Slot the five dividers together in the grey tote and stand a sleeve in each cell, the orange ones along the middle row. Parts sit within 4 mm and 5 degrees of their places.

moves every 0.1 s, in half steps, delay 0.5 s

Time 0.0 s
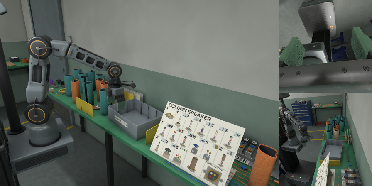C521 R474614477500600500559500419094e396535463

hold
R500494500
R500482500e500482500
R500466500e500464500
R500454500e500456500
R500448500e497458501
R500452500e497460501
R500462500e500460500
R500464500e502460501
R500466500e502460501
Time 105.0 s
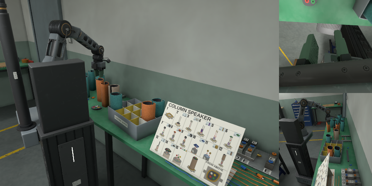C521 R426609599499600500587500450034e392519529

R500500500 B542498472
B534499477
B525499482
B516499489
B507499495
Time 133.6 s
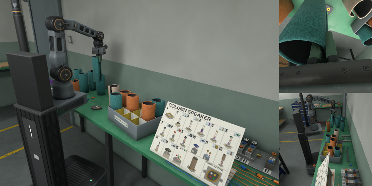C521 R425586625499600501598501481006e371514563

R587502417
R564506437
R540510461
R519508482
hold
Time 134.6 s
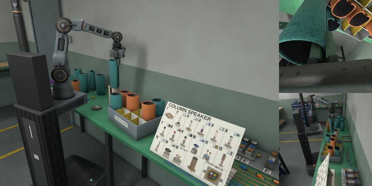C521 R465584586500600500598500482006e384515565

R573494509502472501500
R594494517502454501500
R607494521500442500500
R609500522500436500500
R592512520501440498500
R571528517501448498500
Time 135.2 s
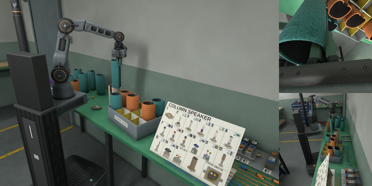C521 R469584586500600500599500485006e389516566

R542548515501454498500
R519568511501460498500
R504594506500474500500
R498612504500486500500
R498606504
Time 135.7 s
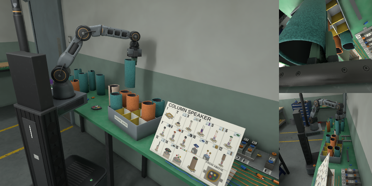C521 R496584591499600500593501537006e414528572

R499590502
R498592499
R500602500
R500596500
R498580499
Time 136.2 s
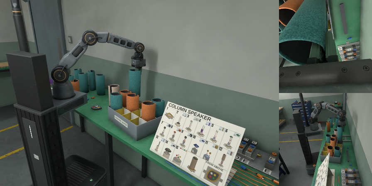C521 R502606594500600500578500563006e422535574

R498550499
R500526500500500500514
R500508500
hold
hold
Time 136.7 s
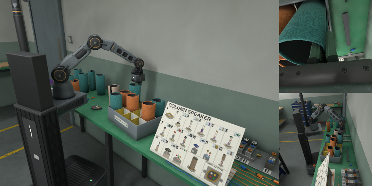C521 R502633594500600500577500563006e429542576

hold
hold
hold
hold
hold
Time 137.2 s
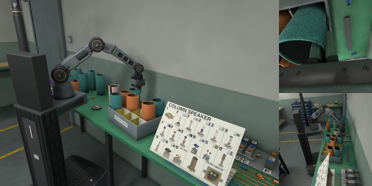C521 R502640594500600500577500563008e431545576

R500480500
R499456502500500500514
R496438505
R491430511
R475436530
R456448552
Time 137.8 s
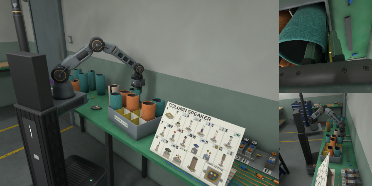C521 R502640594500600500577500563020e431545576

R438462573
R425472586
R417482594500502500500
R416488596
R418492597500502500500
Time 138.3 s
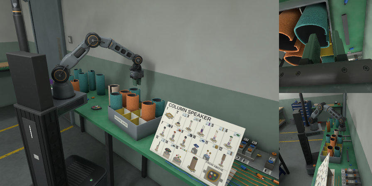C521 R498623599500600501577500563030e425538576

R419494595
R419498595501502503500
R418500597501502503500
R418500597
R415500598500502500500
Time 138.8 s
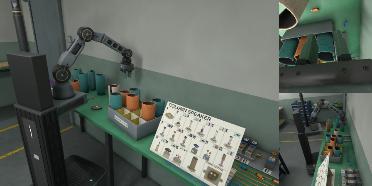C521 R476617623501600500578500563034e411529584

R415500598
R418502597502502501500
R418502597502502501500
R418502597
R418500597
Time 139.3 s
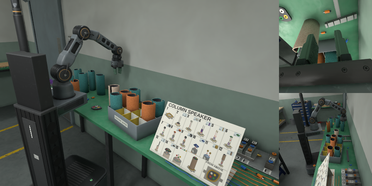C521 R453616650500600500579500561034e402528593

R423500590
R441500570
R462500544
R484500521
hold
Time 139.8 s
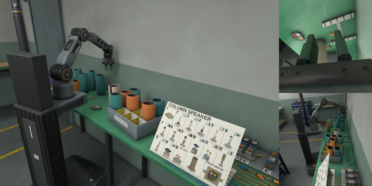C521 R430617676500600500580500560034e395532605

hold
hold
R496512505500502500500
R490530513
R482554520500502500500
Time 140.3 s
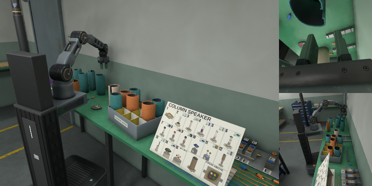C521 R418617690500600500580500560034e390538615

R479572521500504500500
R487576514
R496570505500502500466
R498552499
R500536500
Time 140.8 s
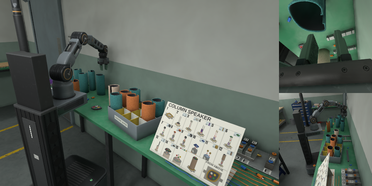C521 R417621692500600500581500559034e390540616

R500520500
hold
hold
hold
hold
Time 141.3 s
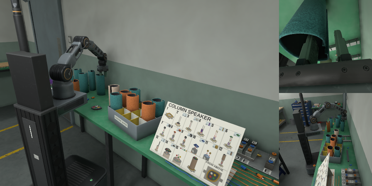C521 R414639694500600499582501557034e391548623

hold
R500482500
R503462499
R504436495
R511416490
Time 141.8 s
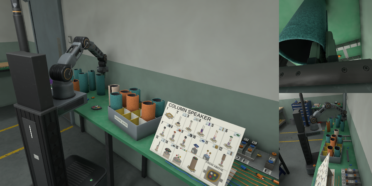C521 R414641694500600500582500557006e391549623

R520406481
R529408471
R540416461
R547422456
R556430446
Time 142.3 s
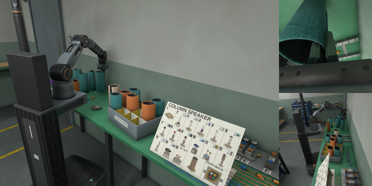C521 R415630693500600500582500558006e391545621

R562436438
R570440429
R579446420
R583454415
R584462413
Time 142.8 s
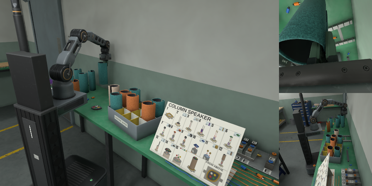C521 R425607684500600500582500558006e392535610

R583470411
R584474409500498500500
R586478405
R586482405498496499500
R584486404498496499500
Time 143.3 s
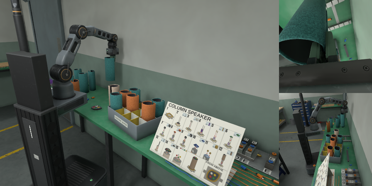C521 R446592663500600500582500558006e396527597

R585490402500496500500
R583492402500496500500
R582494399500496500500
R579496400498496499500
R578498397498496499500
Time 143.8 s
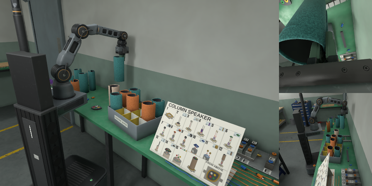C521 R470586637500600500580500560006e402525587

R576500396
R577500395
R576500398
R570500405
R554500426
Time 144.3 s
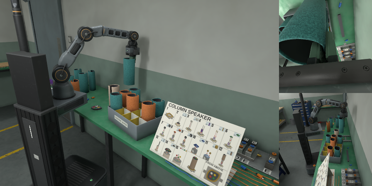C521 R492584609499600500578500563006e412528579

R533502452
R515500478
hold
hold
hold
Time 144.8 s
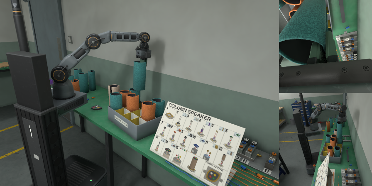C521 R513584581499600500577500563006e428540570

R499522502
R502550501
R502586501
R500614500500498500500
R500614500
R500602500
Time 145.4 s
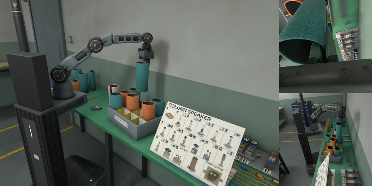C521 R516584577500600500577500563006e432544568

R498600499
R498602499
R500600500
R500590500
R500560500
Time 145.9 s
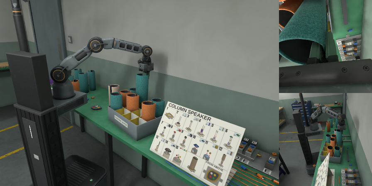C521 R516608577500600500577500564006e433545568

R499530502501500498514
hold
hold
hold
R500500500
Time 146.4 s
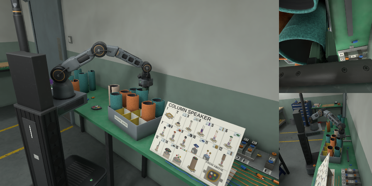C521 R516636577500600500577500564006e438553568

hold
hold
hold
R500478500
R499454502500500500514
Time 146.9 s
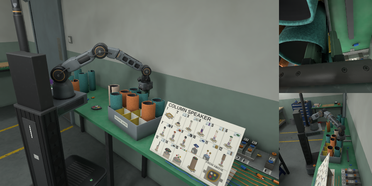C521 R516640577500600500577500564020e439554569

R495434502
R487428509499502502500
R466434526499506502500
R440444545500510500500
R417458561500516500500
R404470570502526501500
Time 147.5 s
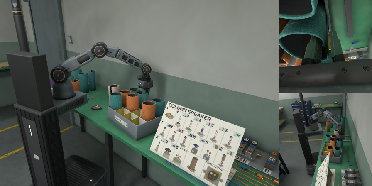C521 R516635577501600500577499564020e437552568

R399480575502536501500
R397486576499544502500
R394492577499550502500
R397496576502554501500
R396498578502554501500
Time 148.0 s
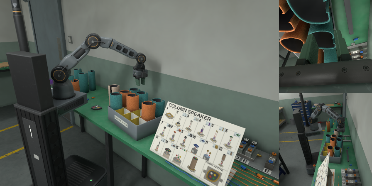C521 R503619586501600500582499557034e425537572

R396500578499554502500
R396502578499554502500
R397502576502554501500
R396502578502554501500
R395502579501554503500
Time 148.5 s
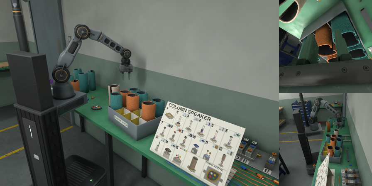C521 R475615607501600500598499519034e406524577

R396502578501554503500
R396502578500554500500
R393502579500554500500
R395502579501554503500
R396502578501554503500
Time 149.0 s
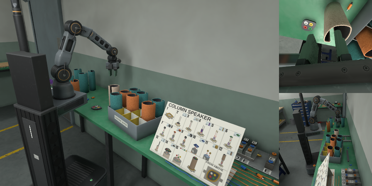C521 R446615627500600500595500468034e392519580

R396504578502554501500
R396502578502554501500
R396502578502554501500
R396502578500552500500
R395502579499548502500
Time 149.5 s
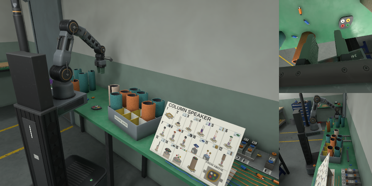C521 R417615648500600500567500426034e384519586

R395504579501542503500
R395504579502534501500
R396502578502524501500
R402504574502516501500
R426504556
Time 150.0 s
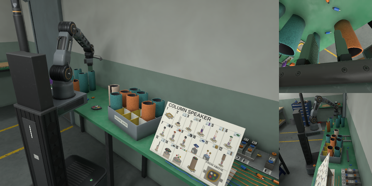C521 R389616669500600500523500403034e377523597

R450504536
R476502520499502502500
hold
R499500502502500501500
R500500500
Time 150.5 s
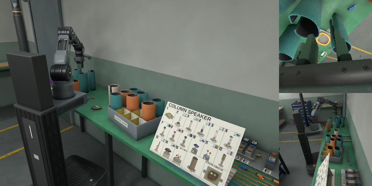C521 R361616689500600500494500400034e367532612

hold
hold
R500500500
R503506499
R512520499
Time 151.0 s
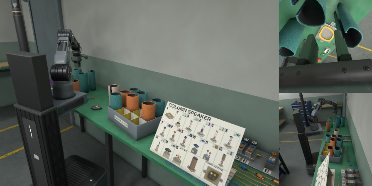C521 R354617694499600500493500400034e364536616

R521542497
R530564496500498500500
R526576496
R514574498
R503560499500500500466
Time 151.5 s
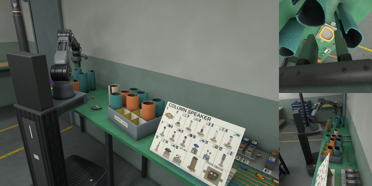C521 R354618694499600500493500400034e364536616

R500544500
R500528500
R500512500
hold
hold
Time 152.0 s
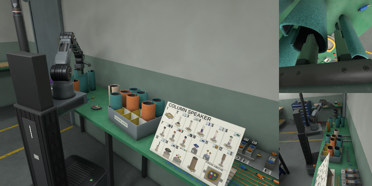C521 R360636693499600500494500400034e366541620

hold
hold
hold
hold
hold
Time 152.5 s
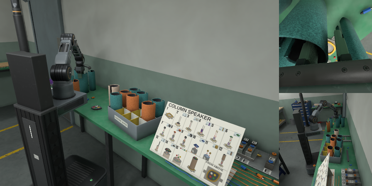C521 R360641693499600500494500400034e366544623

R500484500
R503464499
R504432495
R509410491
R519404482
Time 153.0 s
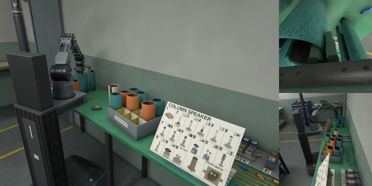C521 R360641693499600500494500400007e366544623

R530410474
R542420462
R553426452498502499500
R563432439498506499500
R571438432500510500500
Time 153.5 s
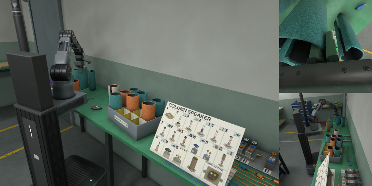C521 R361624692499600500494500400007e367537617

R579444424500516500500
R583452420498520499500
R586460419498524499500
R587466417500528500500
R590470416501528498500
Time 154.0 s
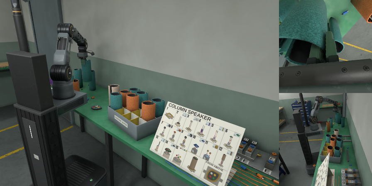C521 R375604679499600500491500400007e372525602

R592474415499526497500
R592478415498526499500
R592480415498528499500
R594484416498528499500
R597488415500528500500
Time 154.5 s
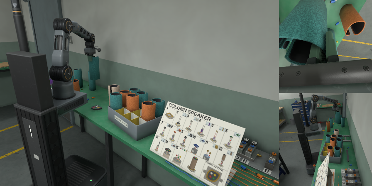C521 R399592657499600500470500405007e376517581

R596490416501526498500
R596490416499526497500
R596492416498522499500
R598494415498516499500
R599496414
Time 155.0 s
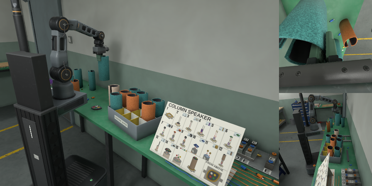C521 R424586634499600500447499415007e375515569

R597498415498504499500
R597498415
R597500415
R597502413501500498500
R597502413
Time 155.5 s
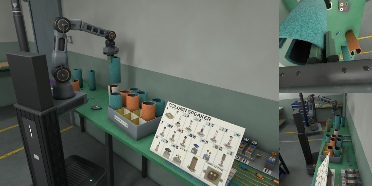C521 R450584611499600501431500427007e379515567

R599502414
R598502415
R598504417
R596504416
R596504416
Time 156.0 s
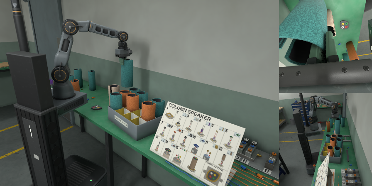C521 R476583587499600501431500428007e393518568

R591504421
R571504438
R545504459
R522502481
R509502495
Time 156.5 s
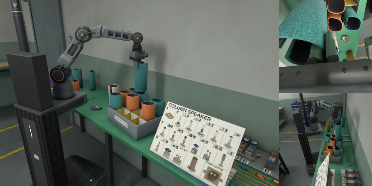C521 R502584564499600501431500428007e415528563

hold
hold
hold
hold
R500522500
